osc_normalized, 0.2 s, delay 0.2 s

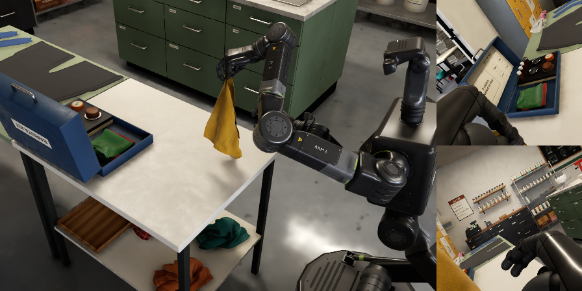R 539 32 161, 80 55 -22, 59 -74 33, 42, tips 15 18 124, 24 75 125, 6 75 125, -10 40 66, -21 39 59. L 610 117 349, 26 4 -96, -86 -43 -25, 0, tips 10 -55 119, 22 -43 123, 4 -67 126, -10 -43 56, -22 -42 51. Base. Camera 2 1226 1044, 40 -68 -61, -85 -52 3

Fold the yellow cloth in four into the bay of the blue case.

[0.002, -0.002, 0.003, 0.005, -0.006, 0.001, 0.12, 0.000, 0.000, 0.000, 0.000, 0.000, 0.000, 0.000, 0.000, 0.000, 0.000, 0.000, 0.000, 0.000, 0.000, 0.000, 0.000, 0.000, 0.000, 0.000, 0.000, 0.000, 1.00, 0.000, 0.000, 0.000, 0.000, 0.000, 0.000, 0.000, 0.000, 0.000, 0.000, 0.000, 0.000, 0.000, 0.000, 0.000, 0.000, 0.000, 0.000]
